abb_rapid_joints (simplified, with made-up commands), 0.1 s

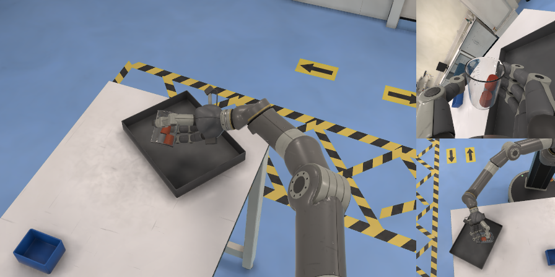R joints 61 76 34 49 28 69 19, 785 -416 126, 83 47 -31, 3 -58 -81, 62, tips 0 -46 176, 30 37 178, 0 39 178, -30 39 178. Torso joints 800. Camera 64 260 1196, 42 -50 -75, -77 -63 -1
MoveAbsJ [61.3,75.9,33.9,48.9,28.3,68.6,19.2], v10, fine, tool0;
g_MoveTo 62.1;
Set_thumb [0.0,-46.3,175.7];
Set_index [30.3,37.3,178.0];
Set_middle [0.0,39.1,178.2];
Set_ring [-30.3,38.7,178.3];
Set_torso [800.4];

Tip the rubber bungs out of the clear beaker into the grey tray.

MoveAbsJ [60.5,75.6,31.8,48.8,29.9,69.2,28.1], v100, fine, tool0;
g_MoveTo 47.5;
Set_thumb [0.0,-31.2,173.1];
Set_index [30.3,29.7,176.9];
Set_middle [0.0,30.3,176.9];
Set_ring [-30.3,29.9,177.0];
